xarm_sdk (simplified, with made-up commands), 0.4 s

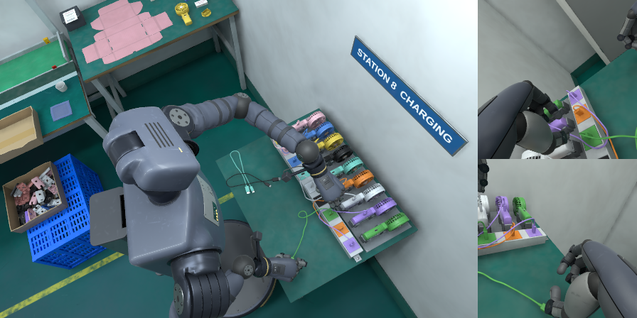R 319 -146 78, 42 26 -87, 80 -56 22, 10, tips 17 29 106, 18 64 108, 6 43 74, -10 40 66, -21 39 60. L 488 -12 167, 15 -13 -98, -27 95 -16, 8, tips 15 -30 125, 15 -63 126, 7 -44 74, -10 -41 65, -22 -39 60. Base. Camera 234 -307 1224, -1 47 -88, 96 -25 -14
right.set_servo_cartesian([319.3, -145.7, 78.1, 165.9, -26.2, 61.3])
right.set_gripper_position(87)
right.move_thumb(17.2, 29.1, 106.1)
right.move_index(17.7, 64.5, 108.2)
right.move_middle(6.2, 43.4, 74.2)
right.move_ring(-9.8, 40.3, 66.1)
right.move_little(-21.3, 38.9, 60.1)
left.set_servo_cartesian([488.4, -12.4, 167.1, -170.6, 6.4, -163.3])
left.set_gripper_position(73)
left.move_thumb(15.0, -30.2, 124.6)
left.move_index(15.1, -63.3, 125.8)
left.move_middle(6.7, -43.7, 73.8)
left.move_ring(-10.0, -40.5, 65.5)
left.move_little(-21.7, -38.7, 59.7)
base.move(0.0, 0.0, 0.0)

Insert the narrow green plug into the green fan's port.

right.set_servo_cartesian([308.1, -148.6, 68.2, 173.2, -15.6, 52.6])
right.set_gripper_position(91)
right.move_thumb(17.2, 29.1, 106.2)
right.move_index(17.7, 64.4, 108.2)
right.move_middle(6.2, 43.5, 74.5)
right.move_little(-21.1, 38.9, 60.2)
left.set_servo_cartesian([465.9, -2.6, 185.3, -159.2, 1.6, -172.9])
left.move_thumb(15.0, -29.4, 124.3)
left.move_index(15.0, -63.2, 125.8)
left.move_middle(6.6, -43.7, 73.9)
left.move_ring(-10.0, -40.7, 64.9)
left.move_little(-20.9, -39.4, 58.9)
